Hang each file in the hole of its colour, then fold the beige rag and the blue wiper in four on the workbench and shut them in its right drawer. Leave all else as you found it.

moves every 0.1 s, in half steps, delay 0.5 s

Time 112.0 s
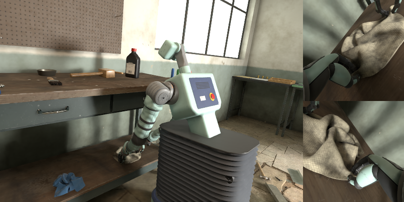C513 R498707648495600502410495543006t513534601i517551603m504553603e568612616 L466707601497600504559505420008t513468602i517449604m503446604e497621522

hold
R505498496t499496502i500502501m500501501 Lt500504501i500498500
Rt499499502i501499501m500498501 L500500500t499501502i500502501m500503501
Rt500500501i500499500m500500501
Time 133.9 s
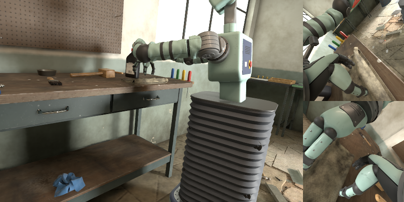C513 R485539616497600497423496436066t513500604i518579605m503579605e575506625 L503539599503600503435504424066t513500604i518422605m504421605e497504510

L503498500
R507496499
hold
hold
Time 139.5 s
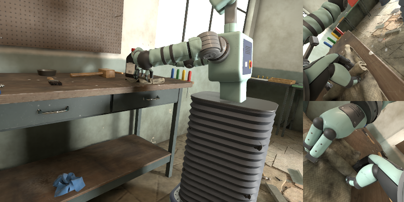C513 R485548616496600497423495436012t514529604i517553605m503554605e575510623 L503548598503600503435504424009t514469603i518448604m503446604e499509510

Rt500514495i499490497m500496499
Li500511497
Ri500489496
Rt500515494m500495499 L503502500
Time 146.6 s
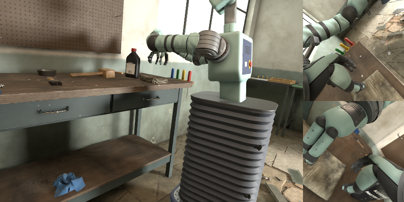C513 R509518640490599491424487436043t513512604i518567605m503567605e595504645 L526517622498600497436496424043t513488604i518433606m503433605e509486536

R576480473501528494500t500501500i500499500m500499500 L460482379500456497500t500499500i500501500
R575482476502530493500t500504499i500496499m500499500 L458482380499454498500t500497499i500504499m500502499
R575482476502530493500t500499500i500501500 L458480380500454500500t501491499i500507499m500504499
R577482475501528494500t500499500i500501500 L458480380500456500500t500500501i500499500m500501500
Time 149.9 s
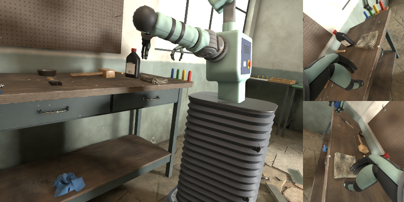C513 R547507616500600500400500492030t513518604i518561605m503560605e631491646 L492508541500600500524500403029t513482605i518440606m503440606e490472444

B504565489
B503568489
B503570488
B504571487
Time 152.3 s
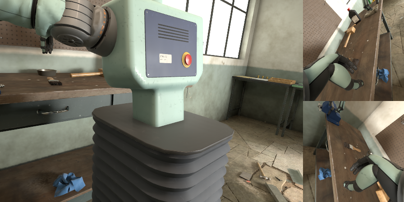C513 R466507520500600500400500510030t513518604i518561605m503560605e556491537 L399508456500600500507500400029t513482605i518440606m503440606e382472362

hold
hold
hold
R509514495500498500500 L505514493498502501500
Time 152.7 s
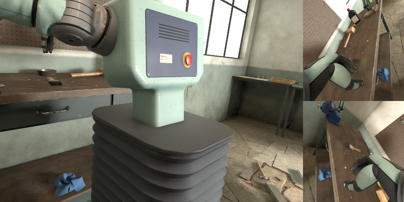C513 R467508521500600499400500510030t513518604i518561605m503560605e556491538 L400508457500600500507500400029t513482605i518440606m503440606e383472362

R517534492500494497500 L509534485497506500500
R526560487501490494500 L513562474494510499500
R533584484499488493500 L515586468493514501500
R535600483499488493500e535560480 L518600468493516501500
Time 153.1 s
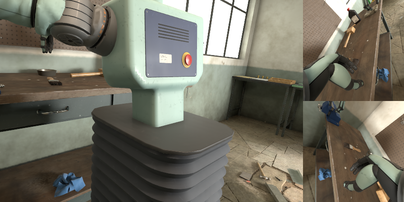C513 R467508521500600500400500510030t513518604i518561605m503560605e556491538 L400508457500600500507500400029t513482605i518440606m503440606e383472362

R533606484501488492500e530566476 L518606471493514501500
R523610487501490492500e518570475 L514612479492510499500
R513612490501492492500e509572475 L508612488492508499500
R505616493501494492500e500572474 L502614493491508502500
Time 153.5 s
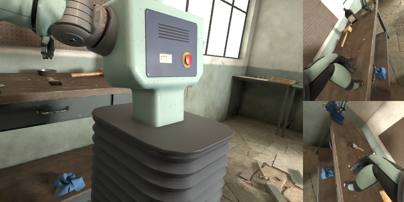C513 R471518519503600500400503504030t513518604i518561605m503560605e562497535 L402519453500600497501497400029t513482605i518440606m503440606e383476359

R502614496501494492500e496570470 L502614496491506502500
R503608495501494492500e494566469 L505608496493504501500
R503600495502496493500e494560469 L505600496494504502500
R502576496502496496500e491544476 L503574498497504502500
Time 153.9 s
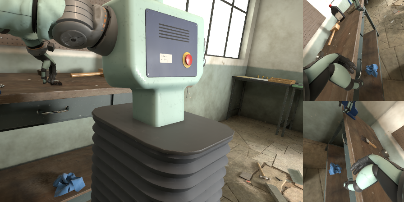C513 R477543516509600500400509496030t513518604i518561605m503560605e568513530 L405543448500600491492491401029t513482605i518440606m503440606e382488359

R502548496502498496500e492526483 L500546497497502502500
R500520497e494514492 L500522497
L502504499500500500500
R502498499
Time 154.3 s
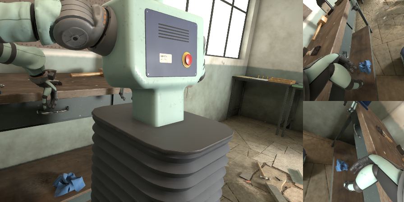C513 R478568516515599501401515492030t513518604i518561605m503560605e567527523 L406568447499599485487485402029t513482605i518440606m503440606e382503363

R502496499
hold
hold
R499496498 L499498496
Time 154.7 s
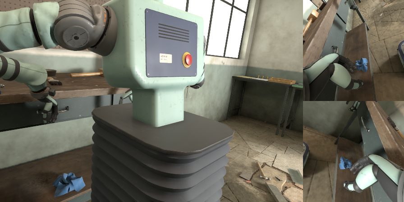C513 R478578516517598502402517491030t513518604i518561605m503560605e566530521 L406578447497598483486482403029t513482605i518440606m503440606e383507365

R498496497
hold
L499496498
hold
hold
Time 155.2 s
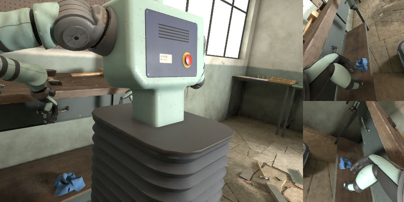C513 R478578516517599502402517491030t513518604i518561605m503560605e566530521 L406578447497598483486483403029t513482605i518440606m503440606e383507365

R500500497 L502500499
R500510497e496502511 L502510499e498514504
R502522499e497506518 L502522499e495528504
R500532500499500498500e496518521 L502532499499500498500e492540503
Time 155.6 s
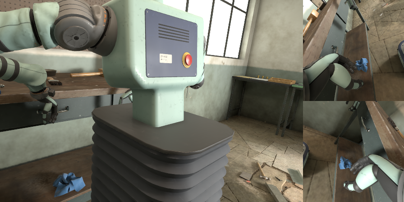C513 R478578515517598502402517491030t513518604i518561605m503560605e566530521 L405578446497598483486483403029t513482605i518440606m503440606e383507364

R500540500e495526519 L499540498e492548503
R502548499e497532518 L500550497e492554503
R500548497e495536517 L500550497e491554505
R500542497e495538517 L502542499e491550505
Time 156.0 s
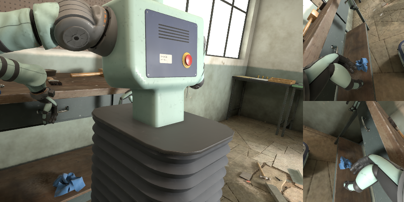C513 R478580515517598502402517491030t513518604i518561605m503560605e566531523 L406580446498598483486482403029t513482605i518440606m503440606e383510365

R502536499e495536517 L502538499500500500500e488546504
R502536499e495536517 L502538499e488546504
R500540497e495538517 L500538497e488548504
R500540497499500498500e494540518 L500538497e488548504
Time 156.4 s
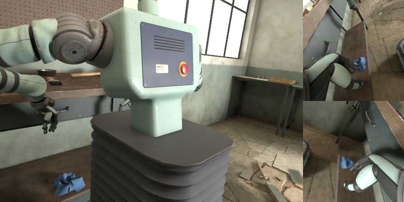C513 R478591515518598501402518491030t513518604i518561605m503560605e565538527 L406591446498598482486482403029t513482605i518440606m503440606e381521365

R502538499e494540518 L502540499e488550504
R500538500e495538517 L500540500e488550507
R499534498e495536517 L502536499e487544506
R502534499e495536517 L500534497e488544504
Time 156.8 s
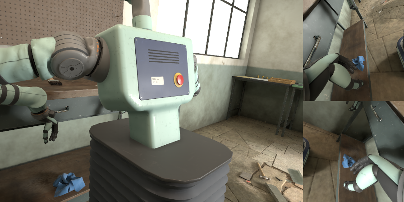C513 R478600515518598501402518491030t513518604i518561605m503560605e565546530 L406600446498598482486482403029t513482605i518440606m503440606e379531366

R502536499e495536517 L500534497e488546504
R500534500e494536518 L502534499e487544506
R499532498e494536518 L500534500e488544507
R500532497e494534518 L502532499e487544506
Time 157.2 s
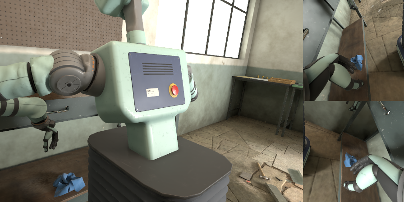C513 R478609515519598501402519490030t513518604i518561605m503560605e564552533 L406609446498598482486482403029t513482605i518440606m503440606e377539366

R502532499501500502500e495532519 L502532499e487542506
R502530499e493530521 L499530498e487544506
R499522498e492528522 L502524499e493560498
R498512497501498502500e502564499 L504514502501502502500e517604479
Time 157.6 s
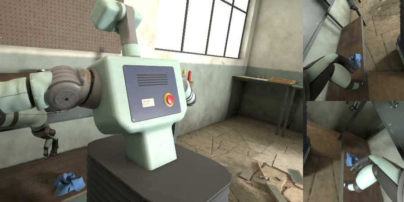C513 R478618515519598501402519490030t513518604i518561605m503560605e563562538 L406618446498598482486482403029t513482605i518440606m503440606e374551367

R500502497e515596465 L502502499e539618469
Re511572463 L498496494501500502500e535574477
R504498499500502500500 Le519530492
hold
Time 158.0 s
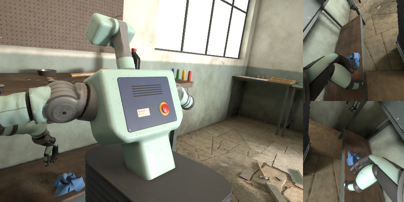C513 R478625515518598501402518491030t513518604i518561605m503560605e562567541 L406625447498598482486482403029t513482605i518440606m503440606e371557368

hold
R494514502501502504500t500498500i500501500m500502500 L497516505506496501500
R485532507500506513500t500495500i500505500m500505500 L496534514513492500500t500505500i500495500m500495500
R476558511500512523500 L491558525523488500500
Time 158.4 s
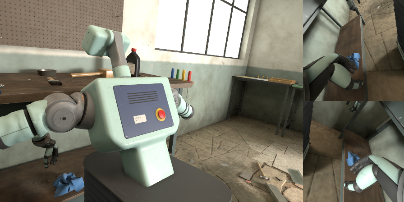C513 R478626515517599502402517490030t513518604i518561605m503560605e564580537 L405626446497598483485483403029t513482605i518440606m503440606e377576362

R467578516502518532500 L485580535533482499500t500505500
R461592518504522537500 L483594539538480500500
R459598520504522537500 L481598541540478502500
R462596520504520537500 L481596541538478503500
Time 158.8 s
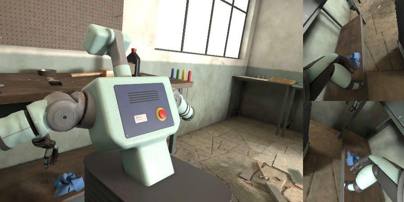C513 R477629516514599501401515492031t513517604i518561605m503561605e565584534 L405629448497599486487485402030t513482605i518439606m503440606e380580361

R465588517503518536500 L484590538535480503500
R473568511504516527500 L491568527527486502500
R482544507502510519500 L495544517518490501500
R492520503502504509500 L499520508
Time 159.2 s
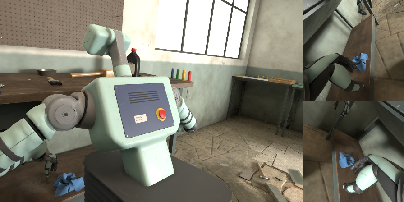C513 R469644519494600501400494504039t513514604i518566605m503565605e568597521 L402644455499600506499506400039t513486605i518435606m503435606e392594357

R498504501 L500504503503498500500
hold
hold
hold
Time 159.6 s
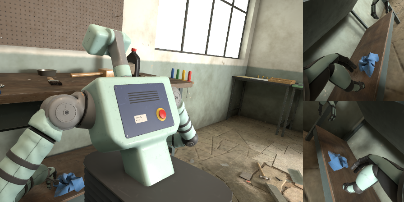C513 R460664524469595506407469517040t513513604i518566605m503565605e565610504 L398664465496595531513531406040t513487605i518435606m503435606e410609359

hold
R499498498
R499500498
hold
hold
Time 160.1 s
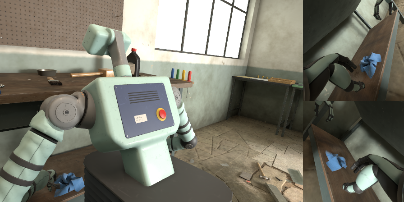C513 R460665524467594507408466518040t513513604i518566605m503565605e564610504 L398666465495594533515534407040t513487605i518435606m503435606e411610360

hold
B504502496
B515508483
B529514467
B538518458
B539518457
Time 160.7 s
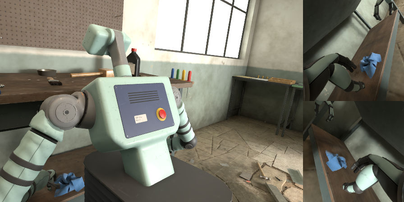C513 R459666524467594507408466518040t513513604i518566605m503565605e564610504 L398666465495594533515534407040t513487605i518435606m503435606e411610360

B531515465
L505492496501500502500 B517509480
R505492496
hold
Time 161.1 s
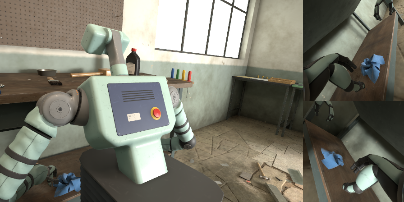C513 R458666532468594509409467526040t513513604i518566605m503565605e560610503 L392666479498594534507534406040t513487605i518435606m503435606e396610373

hold
L498502501
hold
hold
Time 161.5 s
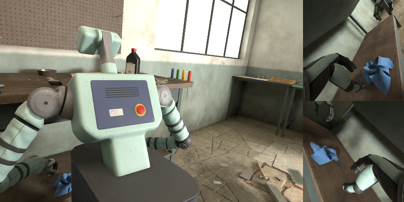C513 R457666539469594511411467532040t513513604i518566605m503565605e558610503 L388666491500594534500534406040t513487605i518435606m503435606e385610384

R502496499
hold
hold
R484506492500494497500 L501506504497502500500
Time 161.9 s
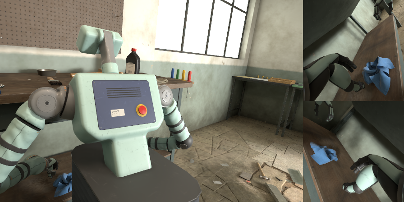C513 R458666539469594511411467532040t513513604i518566605m503565605e558610503 L388666490500594534500534406040t513487605i518435606m503435606e385610384

R466516483501486494500 L500516510493506501500
R442532475500476490500 L500532516488510502500
R420544467499468486500 L499546521487512503500
R406550459499462483500 L501552527484516502500
R403554455499460480500 L502554529481516502500
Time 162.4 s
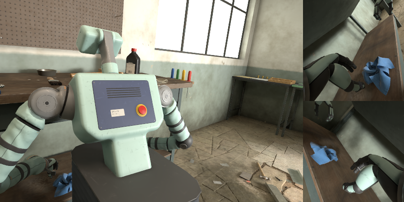C513 R457666539469594511411467531040t513513604i518566605m503565605e557611504 L388666490500594534500534406040t513487605i518435606m503435606e384610385

R400554454499460480500 L501554527481516502500
R403554455498460481500 L501554527481516502500
R412554460499464483500e346478538 L501554524484514502500
R425552467499470486500e353478512 L502552522486512501500
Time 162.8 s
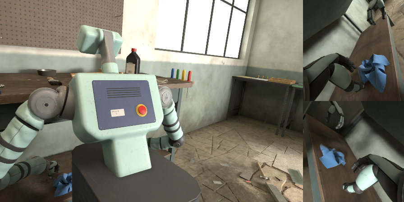C513 R445673534474596507405473516040t513513604i518566605m503565605e546613513 L388673494501596527493527404040t513487605i518435606m503435606e380610392

R449546477500480490500 L502550516490508500500
R471544490502490496500 L502548512496504501500
R486542496 L502544506498502501500
R493540498 L502540503
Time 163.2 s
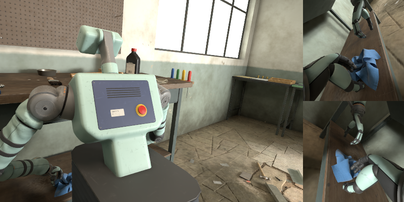C513 R422689523489599500402489484040t513513604i518566605m503565605e509612528 L389688501502599511480511403040t513487605i518435606m503435606e371609413

R499530496 L502528503
R502518493 L501516502
R503506495
L503498498
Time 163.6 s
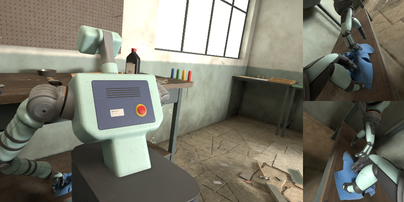C513 R412700519495600499405495471040t513513604i518566605m503565605e490611522 L389701504502600505474506404040t513487605i518435606m503435606e372609427

hold
hold
hold
Rm500501500
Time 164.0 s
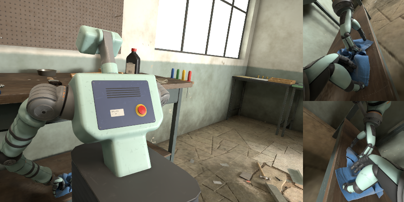C513 R411707519495600498404494471040t512513604i518566605m503565605e484613514 L389707504501600505474505404040t513487605i518435606m503435606e373609433

Rt501499501m500501501 L504494499
hold
L504494499
hold
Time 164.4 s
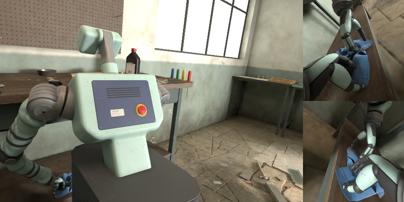C513 R411707519495600499404495471040t512513604i518566605m503565605e484612514 L389707504501600505474505404040t513487605i518435606m503435606e373609433

Rt501499500
hold
L503496498
Rm501501500 L503498498
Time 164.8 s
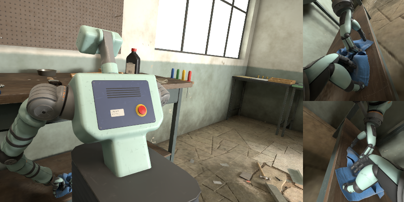C513 R411707519495600499404495471040t512513605i518566605m503566606e484612514 L389707504501600505474505404040t513487605i518435606m503435606e373609433

L502500499
L502500499
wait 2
Rt501504500i500495500m499495500 Lt499498500i500501500m500501500
Lt500491499i500506499m500504499
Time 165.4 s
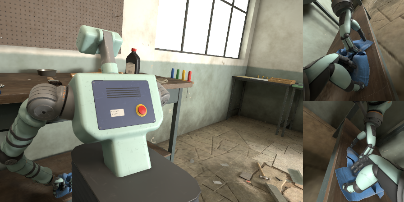C513 R411707519495600499404495471040t513513605i518566605m504566606e484612514 L389707505501600505474505404040t513487605i518435606m503435606e373609434

Rt501501500i500499500m499499500 L503498498t500483497i500510498m500506498
R503498498t501509499i500496499m500498499 Lt501478495i500513497m500507498
Rt501517497i500492499m500496499 Lt501482496i500511498m500506499
R506496498t502522495i500489498m500494498 Lt501491498m500505500
R506492498t502519496i500490498m500494499 L502498499t500500501i500501500
